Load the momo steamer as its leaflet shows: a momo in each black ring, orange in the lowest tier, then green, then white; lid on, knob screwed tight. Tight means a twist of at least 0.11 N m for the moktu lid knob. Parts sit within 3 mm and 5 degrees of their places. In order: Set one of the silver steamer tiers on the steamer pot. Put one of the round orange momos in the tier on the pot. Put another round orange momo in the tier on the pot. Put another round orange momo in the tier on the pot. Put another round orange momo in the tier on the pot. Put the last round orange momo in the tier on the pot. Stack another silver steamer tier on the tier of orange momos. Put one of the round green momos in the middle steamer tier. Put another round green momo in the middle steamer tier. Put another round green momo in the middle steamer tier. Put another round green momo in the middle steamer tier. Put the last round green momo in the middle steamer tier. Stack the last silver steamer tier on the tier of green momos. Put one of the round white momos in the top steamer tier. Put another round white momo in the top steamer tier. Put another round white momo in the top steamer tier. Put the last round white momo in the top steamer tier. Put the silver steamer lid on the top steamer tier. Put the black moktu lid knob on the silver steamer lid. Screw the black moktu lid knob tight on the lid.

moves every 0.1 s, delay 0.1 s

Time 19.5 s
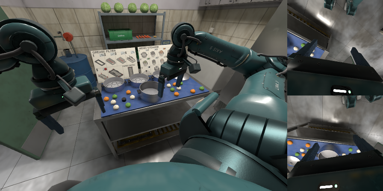C540 R530568337500600500422500438110e599538321 L454566294500600499422499438110e397518247 E462540

hold
B501499499
B502496498
B504493496
B506489493
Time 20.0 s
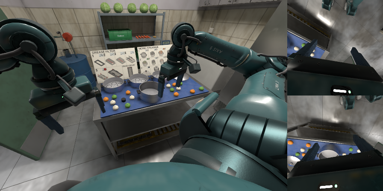C540 R530568337500600500422500438110e599538321 L454566295500600499422499438110e397518246 E462540

B508485491
B510481489
B512478487
B514476486
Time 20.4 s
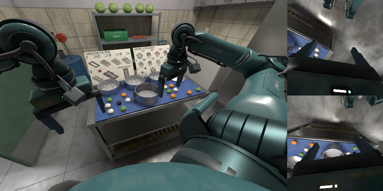C540 R530568337500600500422500438110e598538320 L454566294500600499422499438110e397518245 E462540

B515473484
B516471482
B517469481
B518467480
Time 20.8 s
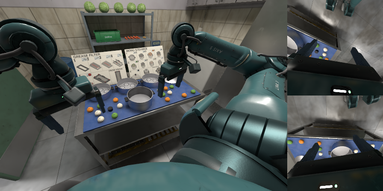C540 R530568337500600500422500438110e598538320 L454566294500600499422499438110e396518244 E462540

B519464479
B520463478
B521462478
B521462478
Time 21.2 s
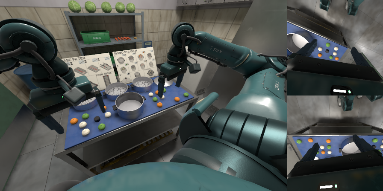C540 R530568337500600500422500438110e598538320 L454566294500600499422499438110e396518243 E462540

B520462478
B520462477
B520463477
B520463478
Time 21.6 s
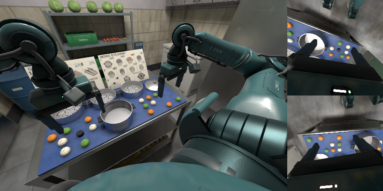C540 R530568337500600500422500438110e599538321 L454566294500600499422499438110e397518247 E462540

B520465479
B519467480
B517469481
B516470482
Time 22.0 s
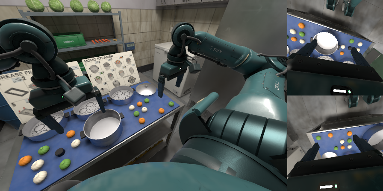C540 R530568337500600500422500438110e598538320 L454566294500600499422499438110e396518244 E462540

B515473484
B513476486
B511479488
B510482489
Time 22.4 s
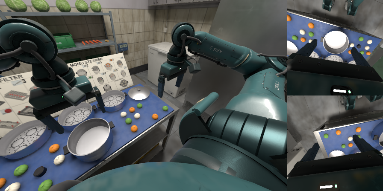C540 R530568337500600500422500438110e598538320 L454566294500600499422499438110e397518245 E462540

B508485491
B506489494
B504493496
hold
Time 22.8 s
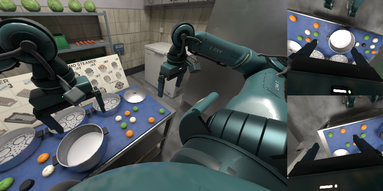C540 R530568337500600500422500438110e599538321 L454566294500600499422499438110e397518246 E462540

hold
hold
hold
hold
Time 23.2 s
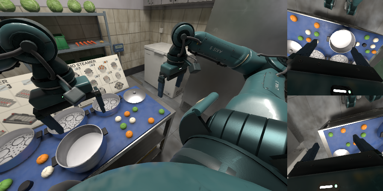C540 R530568337500600500422500438110e599538321 L454566294500600499422499438110e397518247 E462540

E503500
E521500
E551500
E583499
E606499
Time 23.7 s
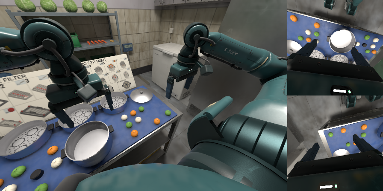C540 R543568332500600500415500448110e610538308 L463566300500600499414499448110e400518260 E469540

E612499
E599499
E568499
hold
